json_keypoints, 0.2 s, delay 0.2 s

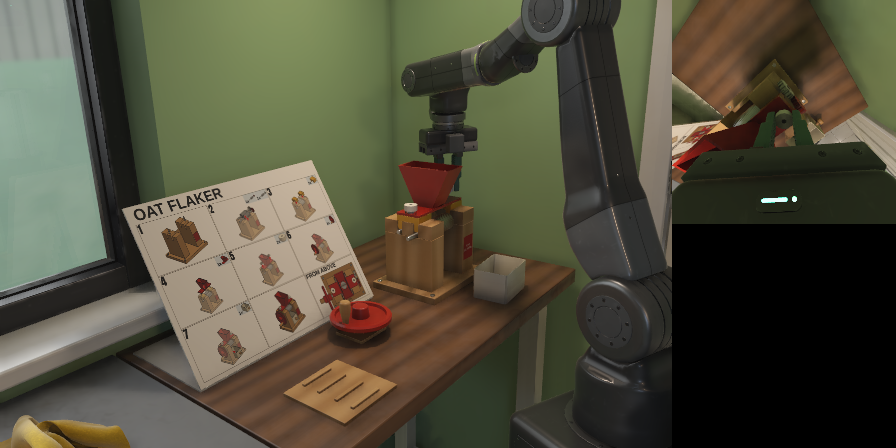R 560 -45 192, 0 0 -100, -22 -97 0, 23. Base. Camera -449 699 503, 86 -41 -30, -44 -90 -5
{"arm": {"points": [559.6, -44.9, 311.6, 564.9, -24.5, 191.5, 555.3, -66.4, 191.6]}, "base": [0.0, 0.0, 0.000]}

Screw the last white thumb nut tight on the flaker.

{"arm": {"points": [559.5, -45.0, 306.2, 562.3, -35.6, 186.2, 557.8, -55.4, 186.3]}, "base": [0.2, -0.1, 0.000]}
